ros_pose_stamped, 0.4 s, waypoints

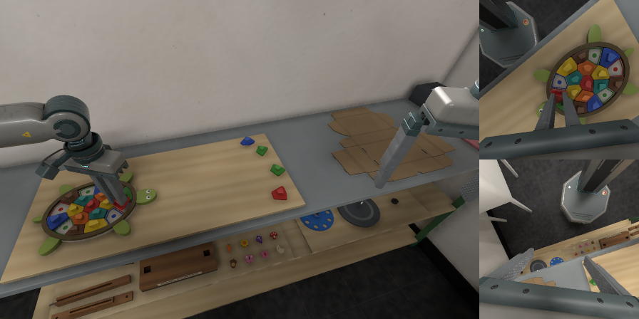R 440 -242 262, 0 0 -100, 0 100 0, 128. L 427 413 58, -1 0 -100, 2 100 0, 18. Base. Camera 134 17 572, 69 14 -71, 20 -98 0
right_pose: {position: {x: 0.4398, y: -0.2417, z: 0.2625}, orientation: {x: 0.000, y: -1.000, z: 0.001, w: 0.001}}
right_gripper: {position: 0.1280}
left_pose: {position: {x: 0.4271, y: 0.4128, z: 0.0581}, orientation: {x: -0.010, y: -1.000, z: -0.001, w: 0.003}}
left_gripper: {position: 0.0176}
base: {forward: 0.0000, left: 0.0000, turn_left: 0.000}

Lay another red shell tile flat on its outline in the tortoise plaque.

right_pose: {position: {x: 0.4394, y: -0.2418, z: 0.2626}, orientation: {x: 0.000, y: -1.000, z: 0.000, w: 0.001}}
left_pose: {position: {x: 0.4272, y: 0.4108, z: 0.0566}, orientation: {x: -0.011, y: -1.000, z: 0.001, w: 0.002}}
left_gripper: {position: 0.0005}
